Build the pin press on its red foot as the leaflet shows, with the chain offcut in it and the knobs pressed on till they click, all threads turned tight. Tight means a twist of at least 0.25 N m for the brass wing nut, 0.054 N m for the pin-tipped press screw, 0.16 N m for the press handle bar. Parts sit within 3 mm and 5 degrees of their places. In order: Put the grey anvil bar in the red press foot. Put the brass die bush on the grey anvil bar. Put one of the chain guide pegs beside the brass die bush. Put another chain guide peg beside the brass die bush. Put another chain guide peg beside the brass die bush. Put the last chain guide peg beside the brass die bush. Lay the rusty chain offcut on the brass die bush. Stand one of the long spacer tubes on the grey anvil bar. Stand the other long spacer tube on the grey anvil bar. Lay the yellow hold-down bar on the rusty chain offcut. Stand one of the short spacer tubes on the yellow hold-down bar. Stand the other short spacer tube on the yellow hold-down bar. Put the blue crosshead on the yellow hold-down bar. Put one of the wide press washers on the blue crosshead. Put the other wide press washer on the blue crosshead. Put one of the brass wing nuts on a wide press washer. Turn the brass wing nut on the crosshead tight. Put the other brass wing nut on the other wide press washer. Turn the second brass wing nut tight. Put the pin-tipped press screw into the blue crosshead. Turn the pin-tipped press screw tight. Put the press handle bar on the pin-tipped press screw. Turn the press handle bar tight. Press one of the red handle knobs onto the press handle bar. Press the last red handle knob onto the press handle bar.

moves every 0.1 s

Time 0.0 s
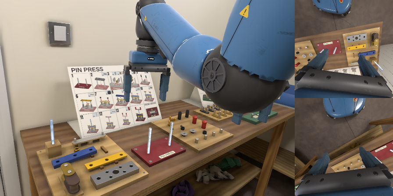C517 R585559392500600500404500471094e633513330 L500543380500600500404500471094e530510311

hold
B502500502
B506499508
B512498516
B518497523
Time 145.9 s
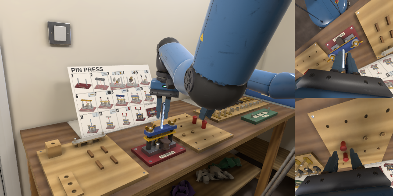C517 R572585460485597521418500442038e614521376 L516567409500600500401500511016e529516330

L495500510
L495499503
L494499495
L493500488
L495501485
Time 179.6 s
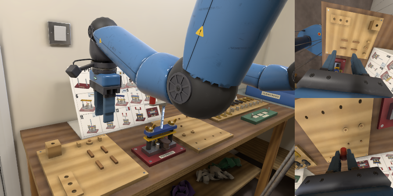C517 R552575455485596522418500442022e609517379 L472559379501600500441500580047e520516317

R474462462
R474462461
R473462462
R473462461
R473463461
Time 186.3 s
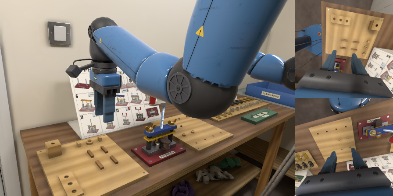C517 R551554440497600503419500442047e605516381 L472559379501600500441500580047e520516317

R517515516497500497500
R510509510
R504503504500500499500
hold
hold
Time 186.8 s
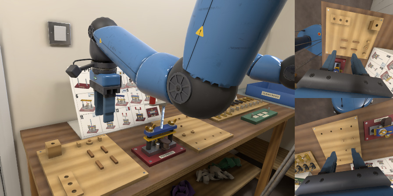C517 R556559445500600500419500442047e605516384 L472559379501600500441500580047e520516317

hold
hold
hold
hold
hold
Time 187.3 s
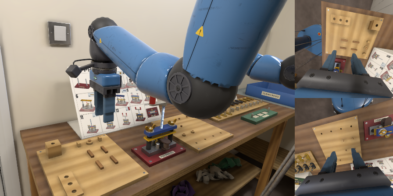C517 R556559445500600500419500442047e605516384 L472559379501600500441500580047e520516317

hold
hold
hold
hold
hold
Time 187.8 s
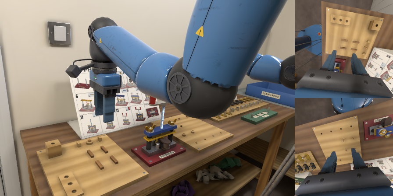C517 R556559445500600500419500442047e605516384 L472559379501600500441500580047e520516317

done
